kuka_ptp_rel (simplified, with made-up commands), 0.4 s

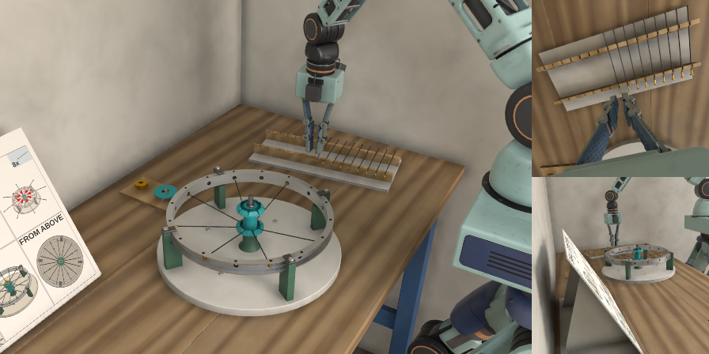R joints 18 45 -7 96 7 40 -127, 516 -204 79, 0 0 -100, -99 -15 0, 12. Torso joints 357. Base. Camera -19 967 752, 42 -75 -51, -86 -51 3

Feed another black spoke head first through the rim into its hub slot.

PTP_REL {A1 0.34, A2 2.46, A3 0.58, A4 -0.03, A5 0.08, A6 -2.49, A7 0.01}
